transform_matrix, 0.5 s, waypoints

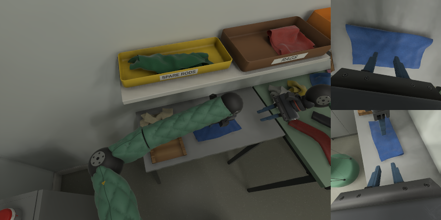R 674 -288 110, 17 64 -75, 98 -6 17, 29. L 706 -87 52, 10 -2 -99, -2 -100 2, 45. Base. Camera 417 211 748, 52 -9 -85, -21 -98 -3
right matrix: -0.063 0.984 0.167 0.674 0.766 -0.060 0.640 -0.288 0.640 0.169 -0.750 0.110; gripper: 0.029
left matrix: 0.995 -0.016 0.100 0.706 -0.015 -1.000 -0.019 -0.087 0.101 0.017 -0.995 0.052; gripper: 0.045
base: 0.000 0.000 0.000

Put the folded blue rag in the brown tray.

right matrix: -0.064 0.984 0.168 0.674 0.766 -0.060 0.640 -0.287 0.640 0.169 -0.750 0.110
left matrix: 0.998 0.069 0.009 0.716 0.069 -0.998 -0.001 -0.099 0.009 0.001 -1.000 0.020
